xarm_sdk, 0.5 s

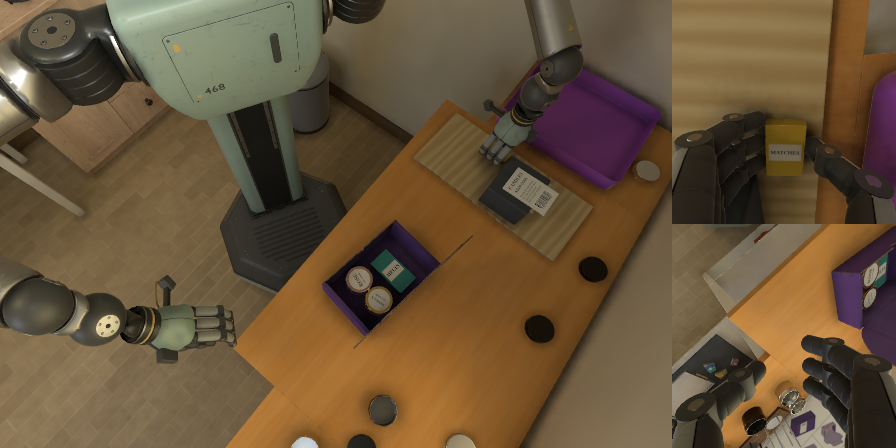R 488 -216 163, 22 49 -84, 0 87 50, 34, tips 0 -26 145, 23 25 147, 0 25 146, -23 25 147. L 273 589 28, 0 0 -100, -34 94 0, 35, tips 0 28 145, 23 -26 147, 0 -25 147, -23 -23 147. Base. Camera 644 -38 957, -34 14 -93, 37 93 0
right.set_servo_cartesian([488.4, -216.1, 163.3, 149.3, 10.7, 173.4])
right.set_gripper_position(228)
right.move_thumb(0.0, -26.4, 145.0)
right.move_index(23.0, 25.0, 146.8)
right.move_middle(0.0, 25.2, 146.4)
right.move_ring(-23.0, 25.0, 146.5)
left.set_servo_cartesian([273.4, 588.7, 27.8, -180.0, -0.2, -160.0])
left.set_gripper_position(236)
left.move_thumb(0.0, 27.9, 145.0)
left.move_index(23.0, -25.6, 146.7)
left.move_middle(0.0, -24.8, 146.6)
left.move_ring(-23.0, -22.6, 146.7)
base.move(0.0, 0.0, 0.0)

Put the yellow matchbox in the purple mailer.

right.set_servo_cartesian([488.7, -216.0, 163.2, 149.3, 10.7, 173.4])
right.set_gripper_position(229)
right.move_thumb(0.0, -26.6, 145.0)
right.move_index(23.0, 24.7, 146.8)
right.move_middle(0.0, 25.3, 146.3)
right.move_ring(-23.0, 24.6, 146.4)
left.set_servo_cartesian([273.0, 589.8, 45.3, -180.0, -0.3, -159.9])
left.set_gripper_position(115)
left.move_thumb(0.0, 16.8, 142.0)
left.move_index(23.0, -19.5, 145.8)
left.move_middle(0.0, -19.8, 145.6)
left.move_ring(-23.0, -18.9, 145.1)
base.move(0.0, 0.2, 0.0)
